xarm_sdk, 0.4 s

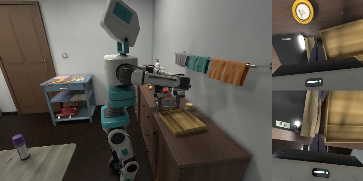R 364 -24 47, 10 -2 -99, -14 -99 1, 2. L 521 -39 50, 0 1 -100, -13 -99 -1, 2. Base. Camera -86 -929 588, 24 91 -35, 97 -26 -2
right.set_servo_cartesian([364.3, -24.4, 47.1, 179.6, -6.1, -7.8])
right.set_gripper_position(11)
left.set_servo_cartesian([521.5, -38.8, 50.4, -179.7, 0.1, -7.4])
left.set_gripper_position(13)
base.move(0.0, 0.0, 0.0)

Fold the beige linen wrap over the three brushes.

right.set_servo_cartesian([366.5, -6.4, 52.9, 179.5, -6.0, -7.8])
right.set_gripper_position(9)
left.set_servo_cartesian([524.4, -25.6, 56.2, -179.7, 0.1, -7.5])
left.set_gripper_position(29)
base.move(0.0, -0.1, 0.0)
